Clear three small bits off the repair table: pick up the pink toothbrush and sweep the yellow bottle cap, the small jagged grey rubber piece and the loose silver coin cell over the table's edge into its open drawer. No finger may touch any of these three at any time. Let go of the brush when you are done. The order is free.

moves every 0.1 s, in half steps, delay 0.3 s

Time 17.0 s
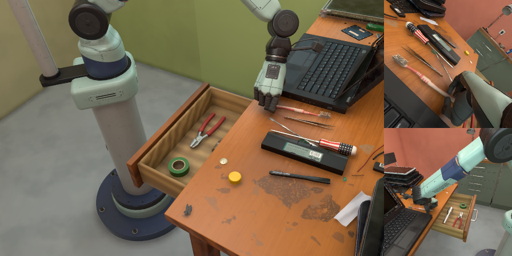C544 R543672442499600501463500407000t518535605i519556607m506543572r491540564l479539558e486560507

Rt500503499
R500498500
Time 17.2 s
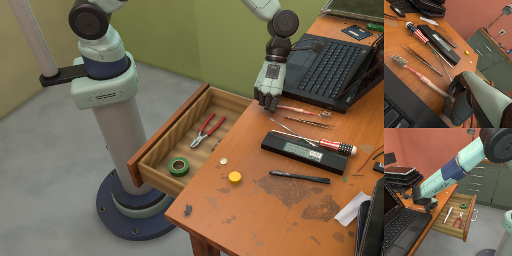C544 R543672442499600501463500407000t518535605i519556607m506543571r491540563l479539557e486560507

R500494500
R500486500
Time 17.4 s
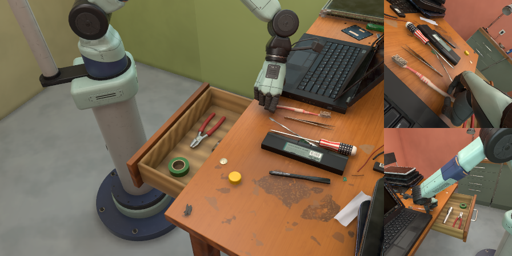C544 R543672442500600501463500407000t518535606i519556608m506543571r491540563l479539557e486560507

R498476500t501505498i501495497m500500499r499501499l500500499
R498464500i501494497
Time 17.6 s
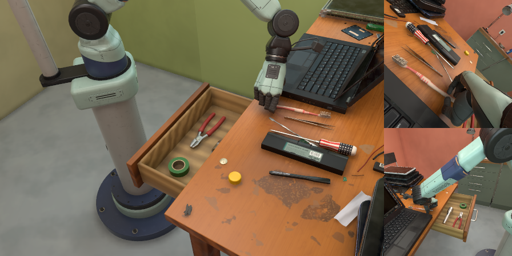C544 R543672442500600501463500407000t518535606i519556608m506543571r491540563l479539557e486560507

R500452500t501506498m500500498r500501498
R500444500t500507497i501493496l500500499
